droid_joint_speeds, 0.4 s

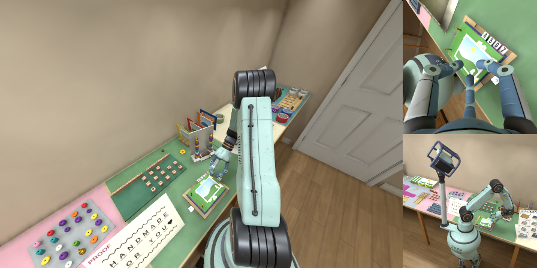R joints 52 38 114 30 67 11, 250 -183 100, -4 69 -72, 4 -72 -70, 29, tips 0 -22 147, 19 11 147, -19 11 147. Torso joints 302. Base. Camera 28 149 741, 51 -54 -67, -73 -69 0

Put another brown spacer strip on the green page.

[-0.80, -0.31, 0.00, -0.12, 0.02, 0.32, 0.80, 0.000, 0.000, 0.000, 0.000, 0.000, 0.000, 0.000, 0.000, 0.000, 0.000, 0.000, 0.000, 0.000]
